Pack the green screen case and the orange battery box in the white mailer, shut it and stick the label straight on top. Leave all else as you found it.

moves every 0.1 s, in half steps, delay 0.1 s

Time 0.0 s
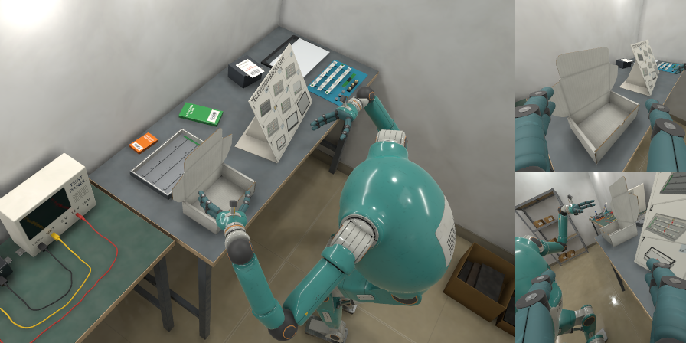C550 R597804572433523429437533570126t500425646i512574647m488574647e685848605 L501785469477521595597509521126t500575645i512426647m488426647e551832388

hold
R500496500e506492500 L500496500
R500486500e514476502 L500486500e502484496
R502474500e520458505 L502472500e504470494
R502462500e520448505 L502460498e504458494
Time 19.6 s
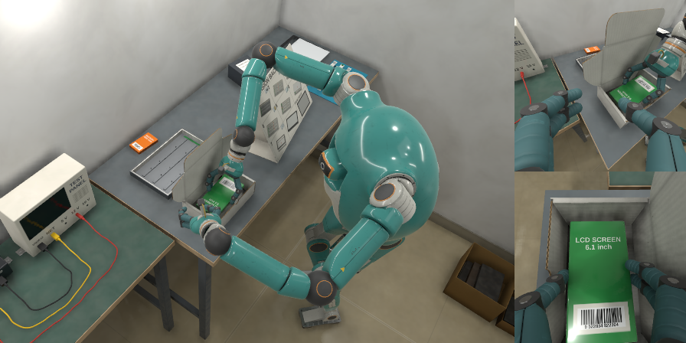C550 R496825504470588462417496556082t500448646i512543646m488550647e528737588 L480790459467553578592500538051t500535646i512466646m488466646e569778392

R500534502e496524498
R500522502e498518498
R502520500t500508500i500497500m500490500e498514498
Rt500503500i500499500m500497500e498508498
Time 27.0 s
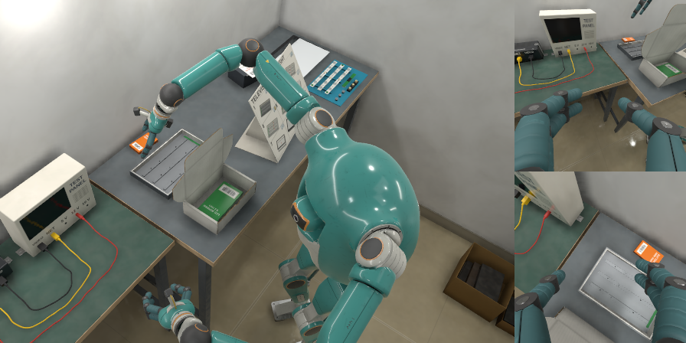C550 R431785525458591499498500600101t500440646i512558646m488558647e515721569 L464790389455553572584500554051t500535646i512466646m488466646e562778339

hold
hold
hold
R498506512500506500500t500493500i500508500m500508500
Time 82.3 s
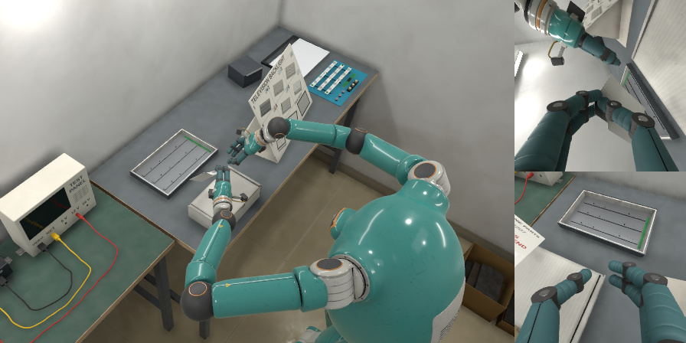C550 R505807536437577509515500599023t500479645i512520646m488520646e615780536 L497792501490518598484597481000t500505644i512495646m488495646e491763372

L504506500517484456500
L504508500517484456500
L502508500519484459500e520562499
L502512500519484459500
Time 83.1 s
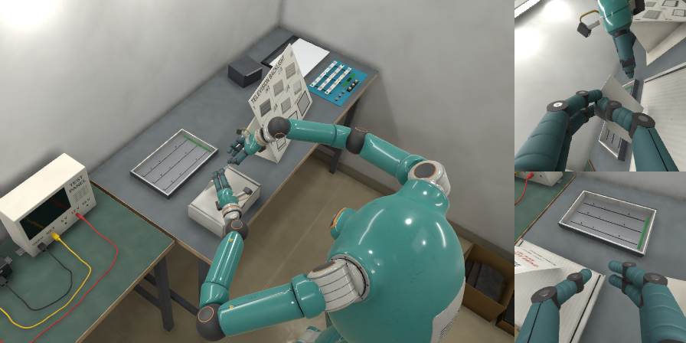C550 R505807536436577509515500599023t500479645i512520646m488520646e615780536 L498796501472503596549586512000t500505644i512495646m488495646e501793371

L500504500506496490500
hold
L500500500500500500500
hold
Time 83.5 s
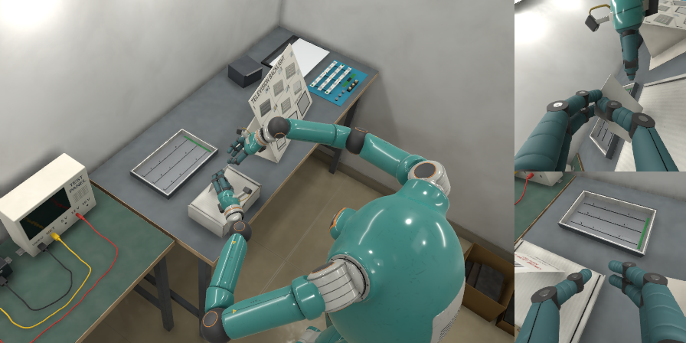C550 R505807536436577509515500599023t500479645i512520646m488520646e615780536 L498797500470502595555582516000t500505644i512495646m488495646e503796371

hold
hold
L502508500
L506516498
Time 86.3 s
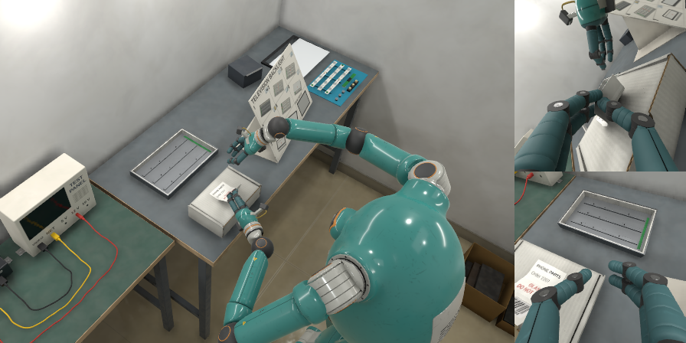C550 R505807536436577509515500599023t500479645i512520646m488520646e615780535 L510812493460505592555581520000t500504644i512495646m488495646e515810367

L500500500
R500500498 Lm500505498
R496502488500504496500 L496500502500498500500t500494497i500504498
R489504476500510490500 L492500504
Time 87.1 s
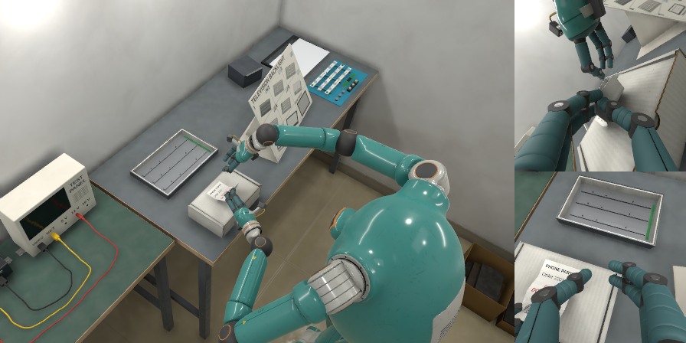C550 R501809525450585516527499596024t500479645i512520646m488520646e604777529 L508812494458505591555581521000t500504644i512496646m488495646e515810368

R468510433499524472500e416458422
R472512439499522474500
R479508453499518480500
R487506468500512486500
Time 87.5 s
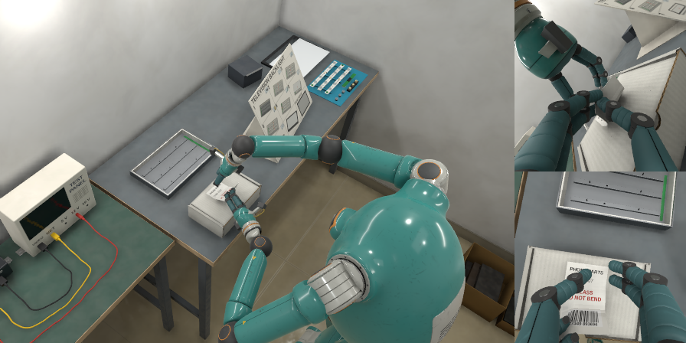C550 R495812512471594520542493590024t500479645i512520646m488520646e586769513 L508812494458505591555581521000t500504644i512496646m488496647e515810368

R492502486
hold
R500500500
hold
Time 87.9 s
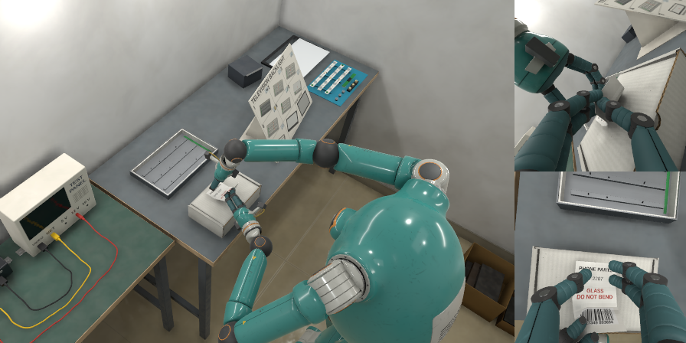C550 R494813509476595522545491589024t500479645i512520646m488520646e581766505 L508812494458505591555581521000t500504644i512496646m488496647e515810368

R500502500
R500510500
R498518498
R498522496
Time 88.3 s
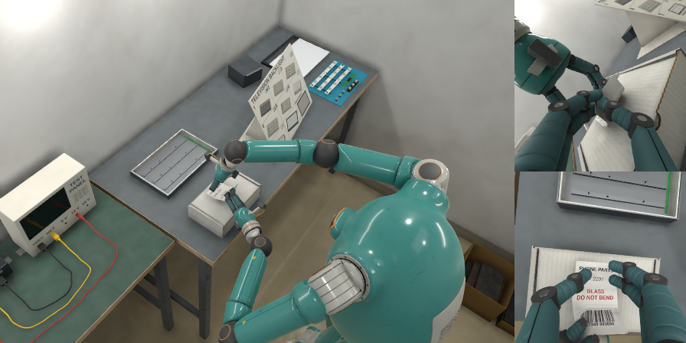C550 R493815508476595522545491589024t500479645i512520646m488520646e581767505 L508812494458505591555581521000t500504644i512496646m488496647e515810368

R498524496
R500524496
R500520498
R500514500
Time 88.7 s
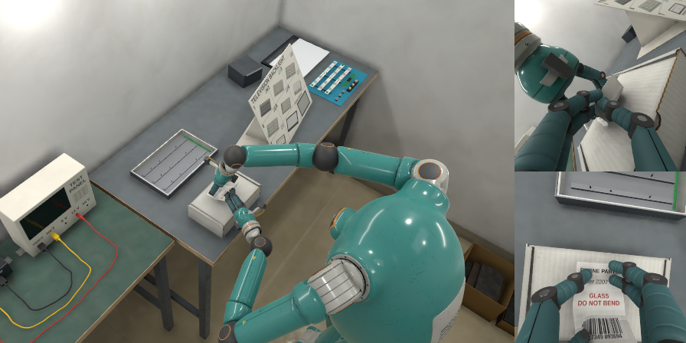C550 R493818507476595521545491589022t500480645i512520646m488520646e581769504 L508812494458505591555581521000t500504645i512495646m488496647e515810368

hold
Rt500497501
Rt500496502
Rt500495502
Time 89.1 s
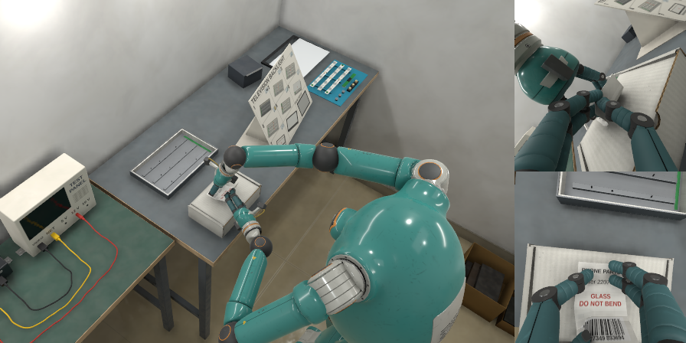C550 R493819507475595521545492589021t500482644i512520646m488520646e581769503 L508812493458505591555581521000t500504644i512495646m488496647e515810368

hold
Rt500494503 Lt500495497i500504498m500504498
Rt500493503 Lt500498499i500501499m500501499
L498498500t500501500i500499500m500499500
Rt500492503 L498498498t500502500i500498500m500498500
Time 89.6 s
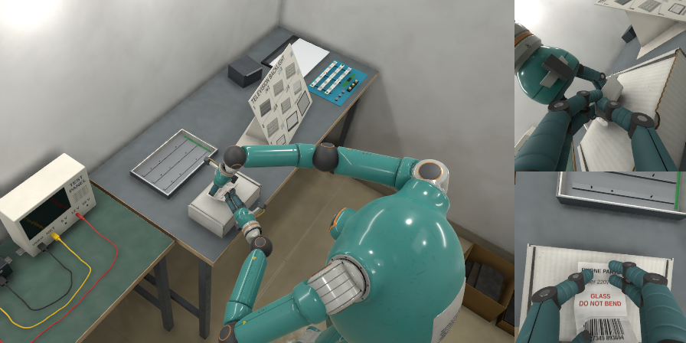C550 R493819507475595521545492589021t500481645i512520646m488520646e581769504 L508812493458505591555581521000t500504644i512495646m488496647e515810368

L498498496t500504500i500496500m500497500
Lt500504500i500495500m500495500
R502512502500500498500t500492502 Lt500510500i500489501m500491500
Lt500511501i500492501
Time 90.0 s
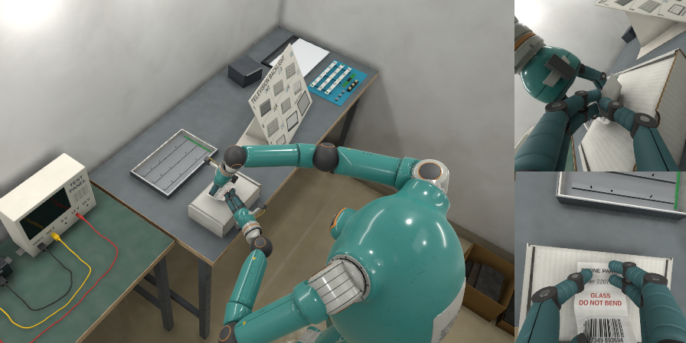C550 R493819507475595521545492589022t500480645i512520646m488520646e581769504 L508812493458505591555581521000t500508645i512492646m488492646e515810367

Lt500511501i500495501
hold
Lt500505500
Rt500492503 Lt500502500
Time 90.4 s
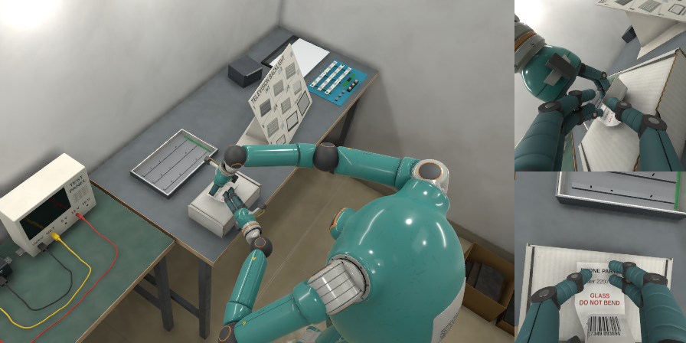C550 R493819508475595521545492589023t500480645i512520646m488520646e581769504 L508812493458505591555581521016t500519646i512485647m488486647e515810367

hold
L498500500t500499500
L500500496t500498500
L500502492t500497500
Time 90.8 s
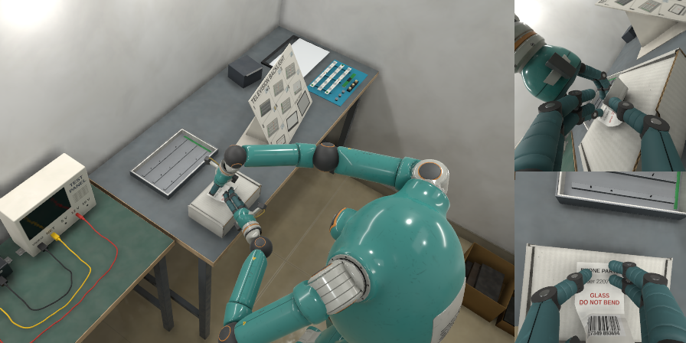C550 R493818508475595521545492589023t500479645i512520646m488520646e581769504 L508811493458505591555581521018t500521645i512485647m488485647e515810367

L504502490t500496500
L506502488t500496500
Rt500491502 L506502492t500496500
Lt500495499
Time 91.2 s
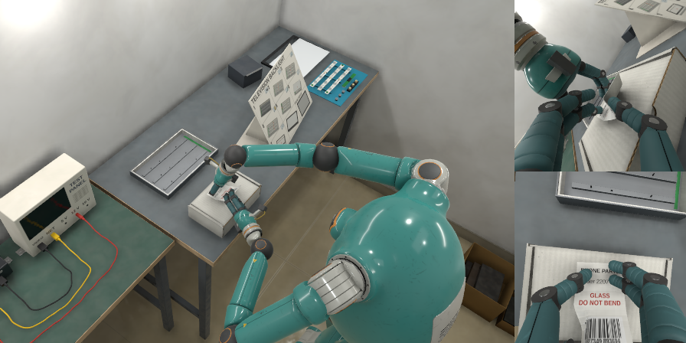C550 R493818508475595521545492589023t500479645i512520646m488520646e581769504 L508812491458505591555581521017t500520646i512485647m488485647e515810365

Lt500494498
L502498498
Lt500495498
Lt500495498
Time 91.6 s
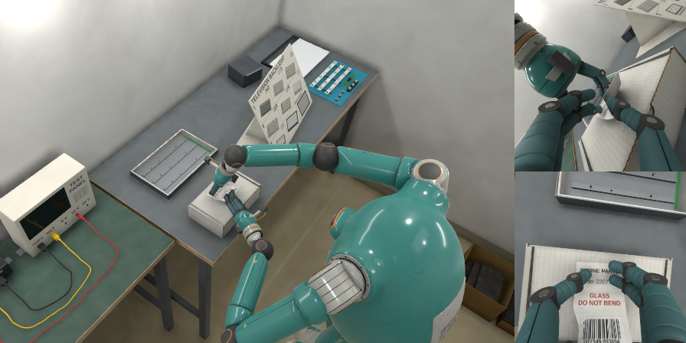C550 R493819508475595521545492589024t500479645i512520646m488520646e581769504 L509812491458505591555581521015t500517646i512485647m488485647e516811365

L506500494
L510502490
Rt500492503 L514500488
Rt500492503 L514502490t500496498e504502492
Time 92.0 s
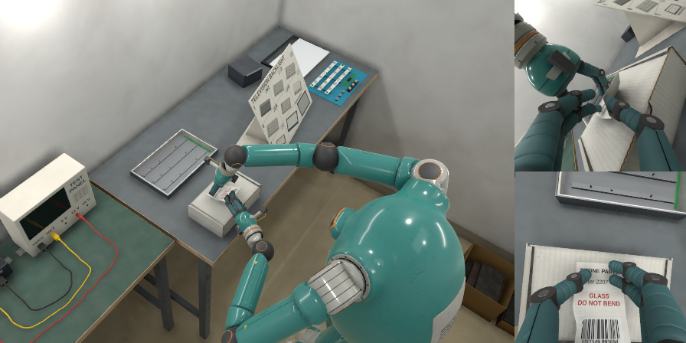C550 R493818507475595520545492589025t500478645i512520646m488520646e581769504 L510813489458505591555581521013t500516646i512485647m488485647e517811363

L510502494t500497498e502500496
Rt500495502 L504502498e500500498
Rt500497501 Lt500500499
Lt500501500
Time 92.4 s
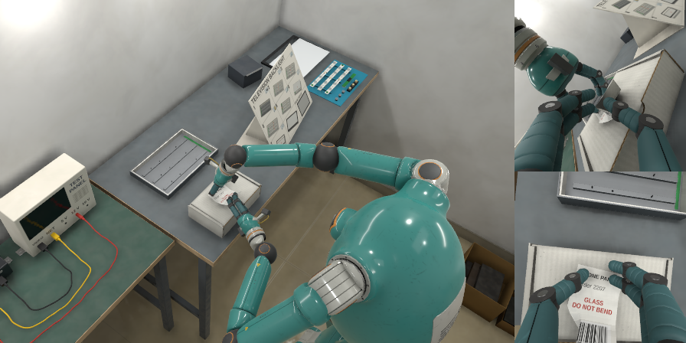C550 R493818507475595520545493589027t500475647i512520646m488520646e581769504 L511813488458505591555581521011t500513644i512485647m488485647e517811363

Rt500498501
Rt500499501 Lt500504501i500497500m500497500
L498498500t500506501m500496500
Rt500500501 L494498500m500497500
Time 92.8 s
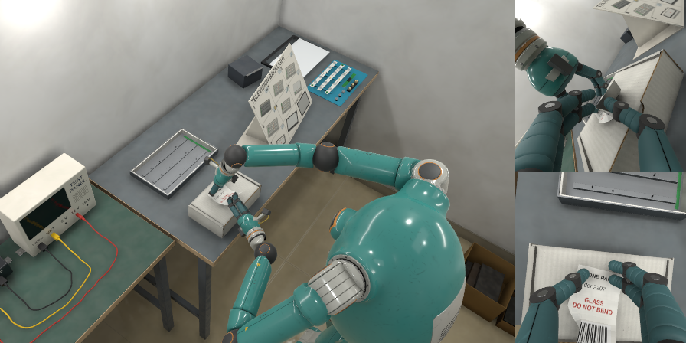C550 R493818507475595520545493589027t500476646i512520646m488520646e581769504 L512813488458505591555581521012t500515644i512485647m488485647e517811363

L490496502t500509500i500495500m500495500
Rt500501500 L490496502t500508500
Lt500507500
Rt500501500 Lm500498500
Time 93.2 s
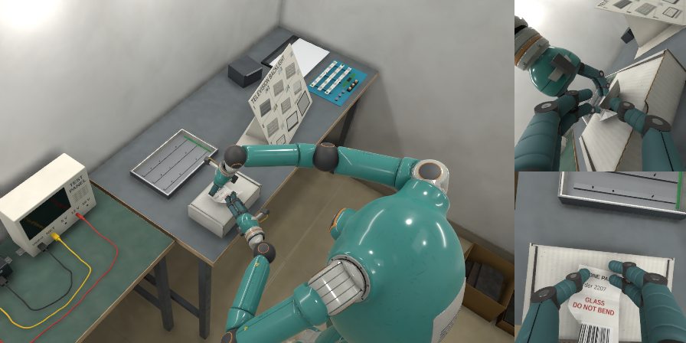C550 R493818507475595520545493589026t500477646i512520646m488520646e581769504 L510812488458505591555581521026t500524645i512480647m488480647e516810363

Rt500501500
hold
Rt500502500 Lt500499500
Lt500498501
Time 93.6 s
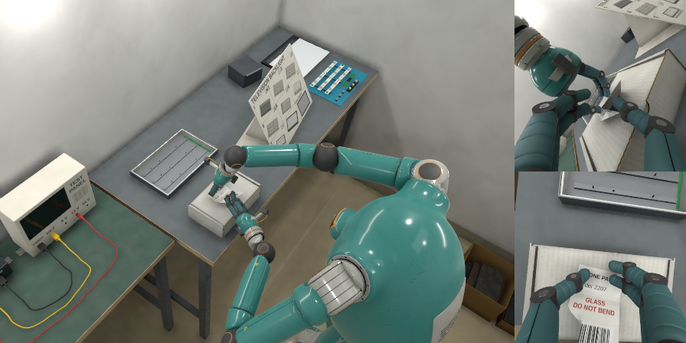C550 R493818507475595520545493589025t500477646i512520646m488520646e581770504 L510812488458505591555581521031t500527645i512478647m488478647e516810363

hold
Rt500502500 Lt500497500
Rt500503500 L498502502
Lt500498500
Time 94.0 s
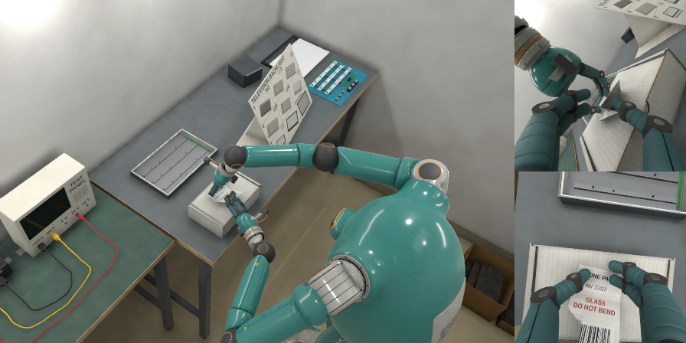C550 R493818507475595520545493589025t500477646i512520646m488520646e581770504 L510812488458505591555581521029t500525646i512478647m488478647e516810363

Lt500498500
hold
Rt500503499
hold
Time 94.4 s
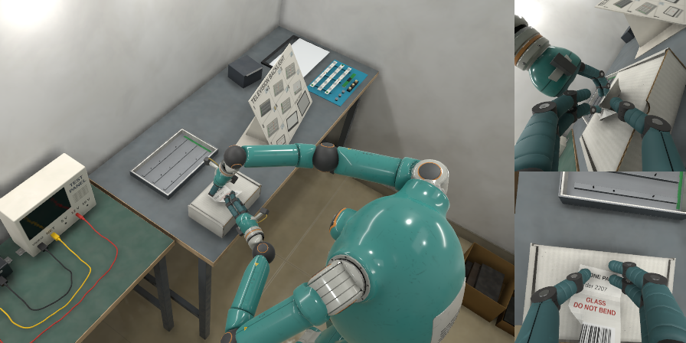C550 R493818507475595520545493589025t500478646i512520646m488520646e581770504 L510812488458505591555581521027t500523646i512478647m488478647e516810363

L498502500
Rt500503500 L494500494
L488500488t500501500
L488502484
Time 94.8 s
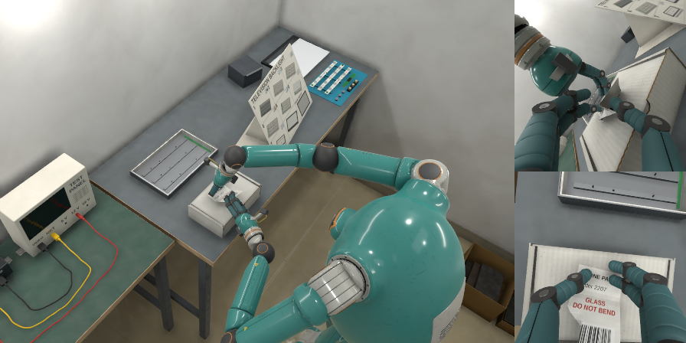C550 R493819507475595520545493589023t500479645i512520646m488519646e581770504 L510812488458505591555581521027t500522646i512478647m488478647e516810362

Rt500501500 L490502486
hold
Rm500501501
hold
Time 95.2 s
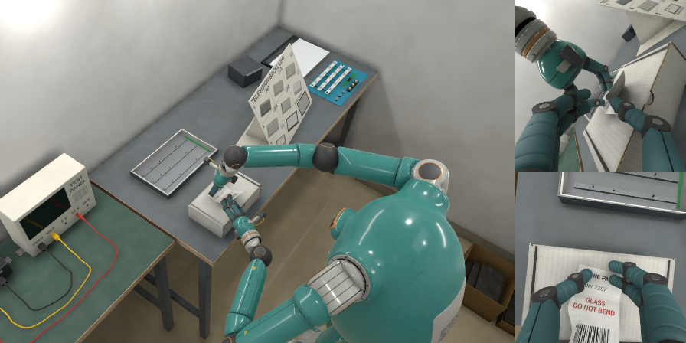C550 R493819507475595520545493589023t500480645i512520646m488520646e581770504 L508812485458505591555581521028t500523646i512478647m488478647e516809359

Rt500500501
R502508508
R502500506m500502501 Lt500500499
R502490506
